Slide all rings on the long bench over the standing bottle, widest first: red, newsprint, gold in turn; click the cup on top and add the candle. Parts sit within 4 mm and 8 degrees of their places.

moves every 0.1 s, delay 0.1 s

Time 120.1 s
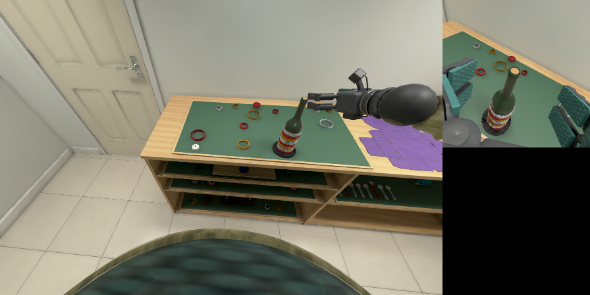C548 R587581378481547586598500521104e682556243

R483479539500510500500
R480491545500512500500
R478497548501514500500
R477499550501515500500e461462565
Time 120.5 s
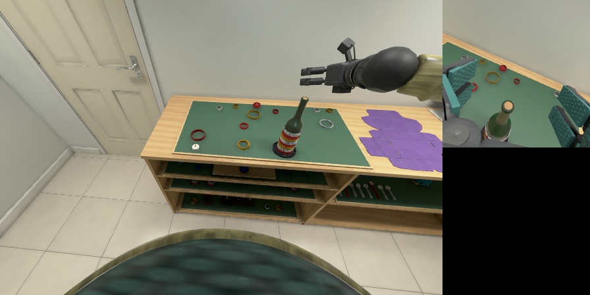C548 R581571393494548588600501507104e673534262

R477500551500515500500
R478500551500515500500
R478500550501515499500
R478500550501514499500
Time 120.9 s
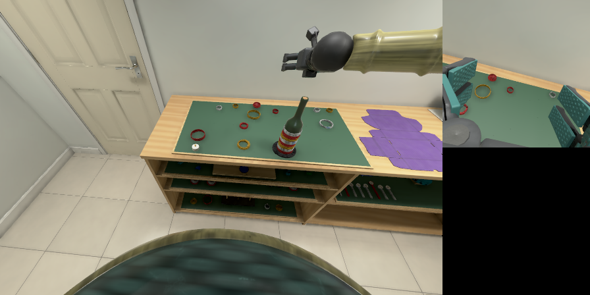C548 R571570418515548586598500482104e649516296

R478501551501514500500
R478501551500515500500
R478501551500515500500
R478501551500515500500
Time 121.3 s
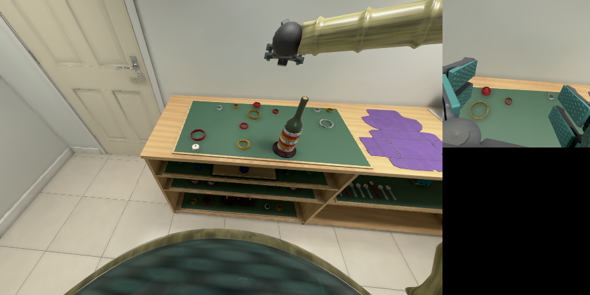C548 R561570440534548581592500461104e625511318

R479504550501515500500
R480509549501514499500
R483521542501512499500
R486535533500509500500
